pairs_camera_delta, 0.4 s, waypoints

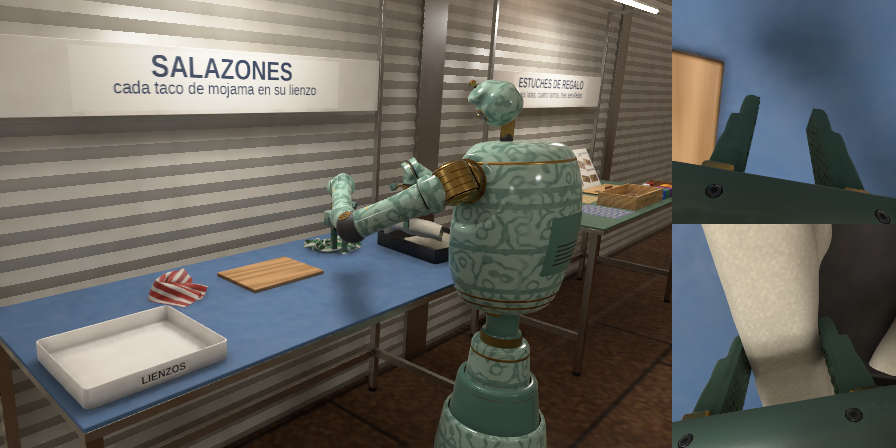R 282 -2 2149, -2 97 24, 51 -20 83, 50. L 11 79 1903, -3 97 24, 70 19 -68, 38. Base. Camera 643, 2 -97 -24

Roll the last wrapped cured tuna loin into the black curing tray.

R: position x=+25 y=-13 z=+54 rotation rx=-0.2 ry=+14.5 rz=+3.7 grip=-3 | L: position x=+0 y=+0 z=+0 rotation rx=-0.1 ry=+0.0 rz=-0.1 | base forward=+0 left=+0 turn_left=+0.0
